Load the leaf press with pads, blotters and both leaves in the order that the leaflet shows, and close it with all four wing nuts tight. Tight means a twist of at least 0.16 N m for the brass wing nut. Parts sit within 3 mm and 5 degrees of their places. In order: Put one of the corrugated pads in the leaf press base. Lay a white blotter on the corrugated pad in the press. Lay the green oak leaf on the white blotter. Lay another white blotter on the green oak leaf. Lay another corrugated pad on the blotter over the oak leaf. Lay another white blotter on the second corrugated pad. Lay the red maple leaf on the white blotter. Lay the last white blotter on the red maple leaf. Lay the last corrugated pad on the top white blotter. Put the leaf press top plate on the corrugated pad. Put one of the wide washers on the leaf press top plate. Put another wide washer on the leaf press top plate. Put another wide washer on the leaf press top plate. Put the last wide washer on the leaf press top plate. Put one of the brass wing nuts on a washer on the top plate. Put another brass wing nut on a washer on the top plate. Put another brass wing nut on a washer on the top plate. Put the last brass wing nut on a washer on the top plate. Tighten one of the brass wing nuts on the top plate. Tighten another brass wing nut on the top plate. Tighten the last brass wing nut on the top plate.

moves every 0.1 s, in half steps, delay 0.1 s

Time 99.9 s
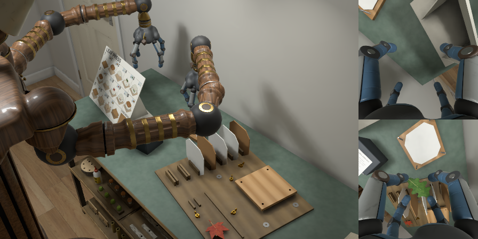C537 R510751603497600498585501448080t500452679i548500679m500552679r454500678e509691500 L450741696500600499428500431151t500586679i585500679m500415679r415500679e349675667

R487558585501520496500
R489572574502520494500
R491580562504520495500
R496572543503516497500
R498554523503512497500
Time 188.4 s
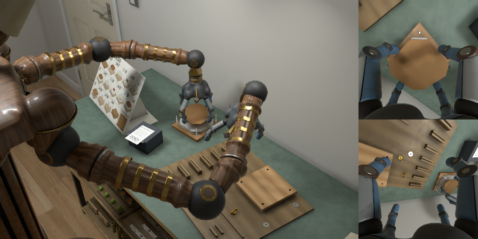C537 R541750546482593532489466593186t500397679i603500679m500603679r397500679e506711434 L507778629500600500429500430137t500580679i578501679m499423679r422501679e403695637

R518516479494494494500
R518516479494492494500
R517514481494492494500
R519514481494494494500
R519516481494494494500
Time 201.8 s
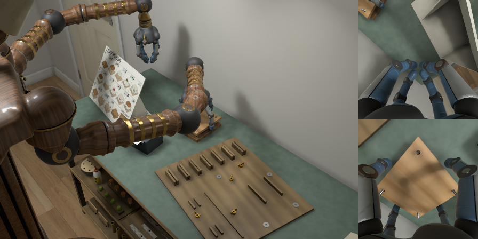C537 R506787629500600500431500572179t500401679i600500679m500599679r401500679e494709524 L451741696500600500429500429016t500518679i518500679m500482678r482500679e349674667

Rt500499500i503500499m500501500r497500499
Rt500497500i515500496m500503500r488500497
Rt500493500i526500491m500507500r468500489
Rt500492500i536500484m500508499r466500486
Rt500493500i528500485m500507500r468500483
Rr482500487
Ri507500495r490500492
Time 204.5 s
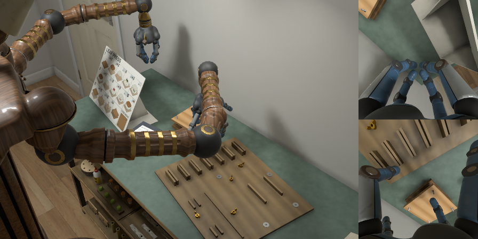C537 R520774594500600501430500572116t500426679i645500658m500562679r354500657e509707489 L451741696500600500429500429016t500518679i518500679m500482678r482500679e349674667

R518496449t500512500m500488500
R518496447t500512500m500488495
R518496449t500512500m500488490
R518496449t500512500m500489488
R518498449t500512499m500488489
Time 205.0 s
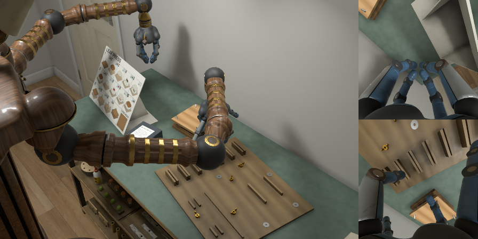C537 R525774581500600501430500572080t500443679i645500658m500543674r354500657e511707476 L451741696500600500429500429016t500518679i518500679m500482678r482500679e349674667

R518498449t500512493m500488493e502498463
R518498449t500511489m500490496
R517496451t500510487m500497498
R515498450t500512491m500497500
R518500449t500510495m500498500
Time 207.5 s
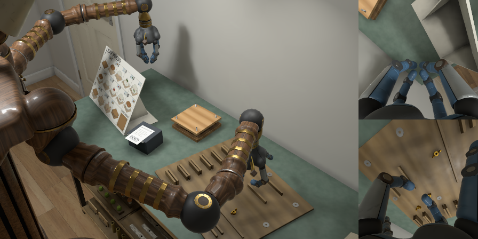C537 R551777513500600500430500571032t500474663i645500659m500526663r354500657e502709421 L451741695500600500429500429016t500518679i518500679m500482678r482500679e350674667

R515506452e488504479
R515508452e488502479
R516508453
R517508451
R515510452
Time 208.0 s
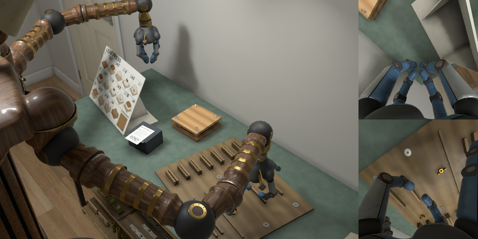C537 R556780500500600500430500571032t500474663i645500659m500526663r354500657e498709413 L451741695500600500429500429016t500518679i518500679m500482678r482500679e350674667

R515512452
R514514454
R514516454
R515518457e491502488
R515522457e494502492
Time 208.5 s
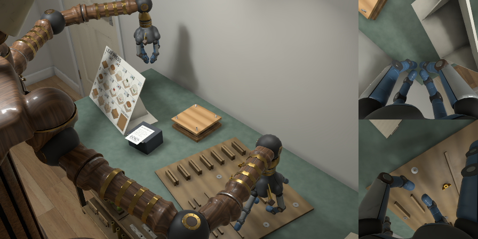C537 R561784487500600500430500571032t500474663i645500659m500526663r354500657e493711407 L451741695500600500429500429016t500518679i518500679m500482678r482500679e350674667

R511520462
R507518473
R503510484
R500504494
hold
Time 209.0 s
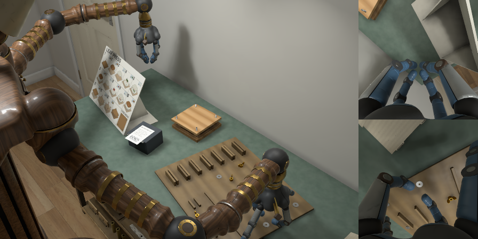C537 R565790478500600500430500571032t500474663i645500659m500526663r354500657e491712404 L451741695500600500429500429016t500518679i518500679m500482678r482500679e350674667

hold
hold
hold
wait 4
R495496502
hold
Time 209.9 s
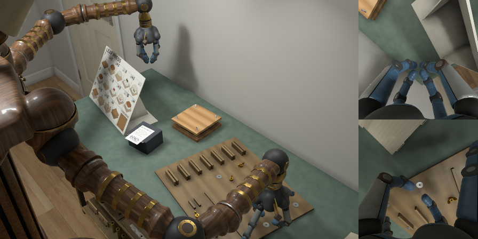C537 R565790478500600500430500571032t500474663i645500659m500526663r354500657e491712404 L451741695500600500429500429016t500518679i518500679m500482678r482500679e350674667

hold
R497498501
hold
R497500501
R496514501
R494530500
R494532500
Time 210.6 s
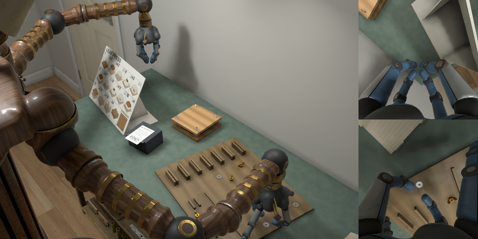C537 R564791479500600500430500571032t500474663i645500659m500526663r354500657e491713404 L451741695500600500429500429016t500518679i518500679m500482678r482500679e350674667

R496524501
R497516501
R497508501
R498502499
R498500499
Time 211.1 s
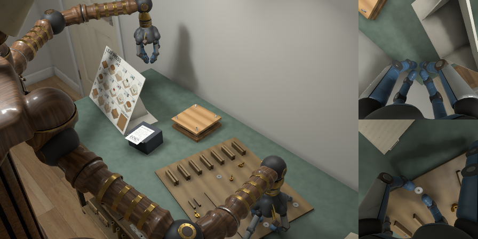C537 R564798479500600500430500571032t500474663i645500659m500526663r354500657e490717405 L451741695500600500429500429016t500518679i518500679m500482678r482500679e350674667

Rt500505500m500495500
hold
Rt500505500
Rt500505500m500495500
Rt500505500
Rt500504500m500496500
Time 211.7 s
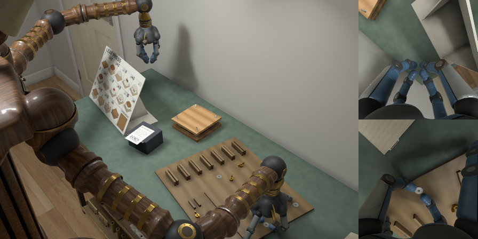C537 R564798479500600500430500571020t500481662i645500659m500520662r354500657e490717405 L451741695500600500429500429016t500518679i518500679m500482678r482500679e350674667

Rt500504500m500496500
Rt500501499i501500499m500499499r501500501
Ri499500501r504500504
Ri498500501r506500505
Ri498500501
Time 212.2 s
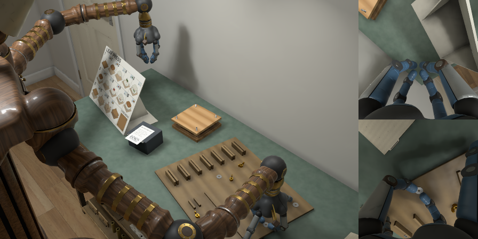C537 R564798479500600500430500571015t500484663i644500660m500518663r355500658e490717405 L451741695500600500429500429016t500518679i518500679m500482678r482500679e350674667

Ri499500501
Ri496500503r503500502
hold
R496496499i497500502
R496490499i499500501
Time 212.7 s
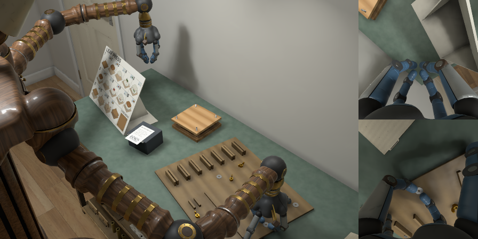C537 R564798479500600500430500571015t500483662i639500663m500518662r361500663e490717405 L451741695500600500429500429016t500518679i518500679m500482678r482500679e350674667

R497482501
R497472501
R492464518500504500500e514480509
R475454553500512500500e522480522
R461454582500516500500e526490535
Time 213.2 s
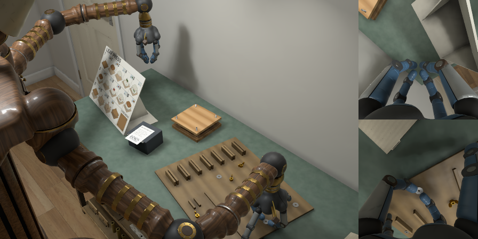C537 R563793480500600500431500572015t500483662i638500664m500519662r362500664e491714404 L451741695500600500429500429016t500518679i518500679m500482678r482500679e350674667

R456460595500516500500e530496547
R454470596499516502500e532500554
R453474598502516501500e533502558
R453476598502518501500e531504562
R455478599500518500500e531504568
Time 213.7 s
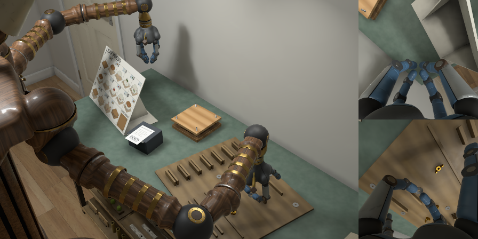C537 R552784505500600500443500582015t500483662i638500664m500519662r362500664e498713415 L451741695500600500429500429016t500518679i518500679m500482678r482500679e350674667

R455480599500516500500e532502573
R453484598502516501500e531502576
R453484598502516501500
R453484598500516500500
R453486598500518500500 L496498499
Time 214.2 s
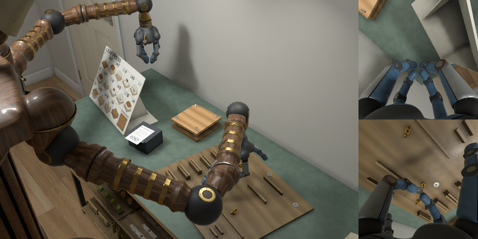C537 R540779532500600500458500591015t500483662i638500664m500519662r362500664e505713433 L451741695500600500429500429016t500518679i518500679m500482678r482500679e350674667

R452488600502518501500e520502589
R453490598502516501500e516500593
R455490599500516500500e512500593
R453490598500516500500e507502596
R453490598502516501500e503500594
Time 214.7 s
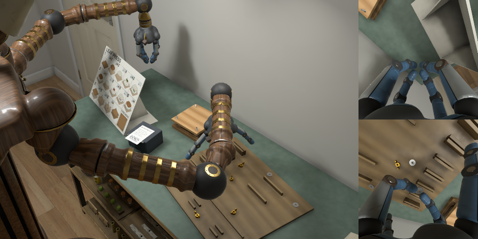C537 R527776559500600499474501596015t500483662i638500664m500519662r362500664e510714456 L451741695500600500429500429016t500518679i518500679m500482678r482500679e349674667

R453492598503516499500e499500595
R455494599501518498500e494500602
R453496598502518501500e490498600
R453496598502516501500
R457498593503516499500
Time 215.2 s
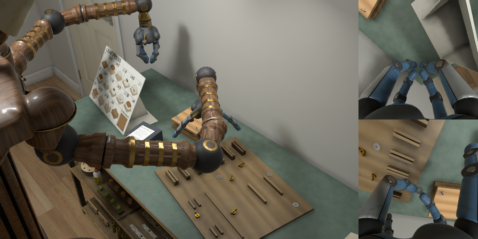C537 R515774586499600499490501600015t500483662i638500664m500518662r362500664e509713483 L451741696500600500429500429016t500518679i518500679m500482678r482500679e349674667

R460502585503516499500
R470506562503512499500
R484512528e489500532
R497514503
R502510494
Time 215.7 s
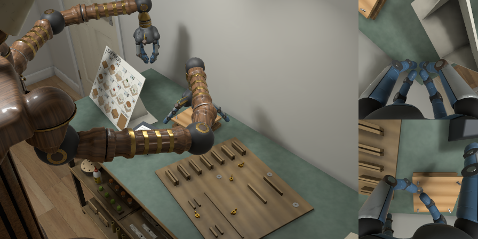C537 R506776606500600499502501600015t500484662i638500664m500518662r362500664e504713501 L450741696500600500429500429016t500518679i518500679m500482678r482500679e349674667

R502506494
hold
R499500497
hold
R499498497
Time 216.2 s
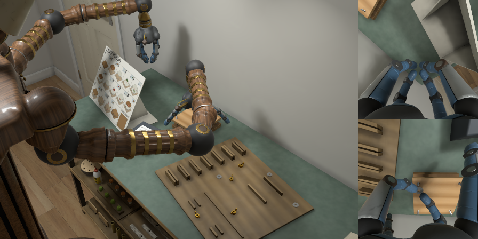C537 R506778606500600500502500600015t500484662i638500664m500518662r362500664e504714501 L450741696500600500429500429016t500518679i518500679m500482678r482500679e349674667

hold
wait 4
R500498494
hold
R501500496
hold
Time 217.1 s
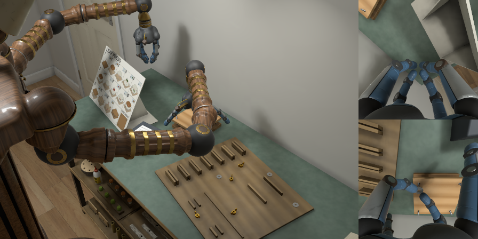C537 R506778605500600500502500600015t500484662i638500664m500518662r362500664e504714500 L450741696500600500429500429016t500518679i518500679m500482678r482500679e349674667

hold
R499504497
R499510496
R502512494
R501512496
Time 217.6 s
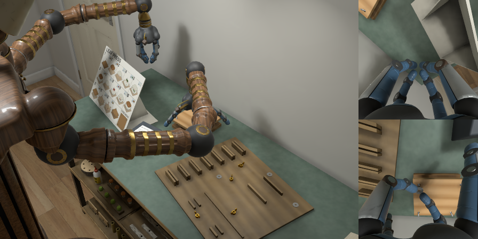C537 R506780605500600500502500600015t500484662i638500664m500518662r362500664e504715500 L450741696500600500429500429016t500518679i518500679m500482678r482500679e349674667

R499510497
R499508497
R499506496
R499506496
R499506497
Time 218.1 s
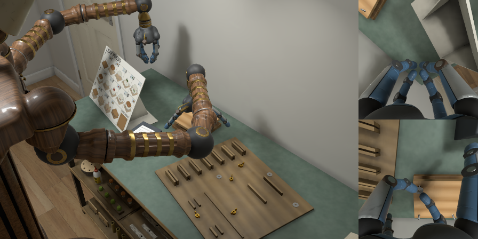C537 R507783605500600500502500600015t500484662i638500664m500518662r362500664e504716500 L450741696500600500429500429016t500518679i518500679m500482678r482500679e349674667

R499506497
hold
Rm499498499
hold
hold
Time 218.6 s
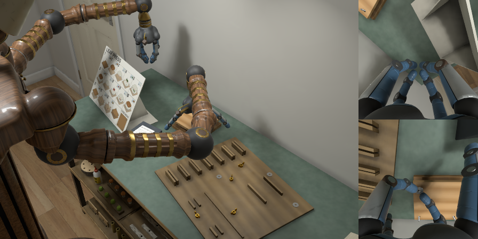C537 R507784605500600500502500600015t500484662i638500664m500518662r362500664e503717500 L450741696500600500429500429016t500518679i518500679m500482678r482500679e349674667

R501504498m500498499
R501510498
R499512497
R499508497m500499499
Rt500501500m500499500
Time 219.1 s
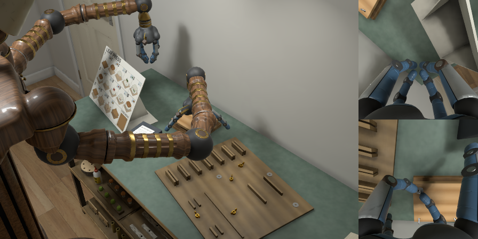C537 R507786605500600500502500600015t500484662i638500664m500518662r362500664e503718500 L450741696500600500429500429016t500518679i518500679m500482678r482500679e349674667

R499500497t500499500m500501500
Rt500498500m500502500
Rt500497500m500503500
Rt500492500i504500497m500507500r496500497
Ri506500495r494500496
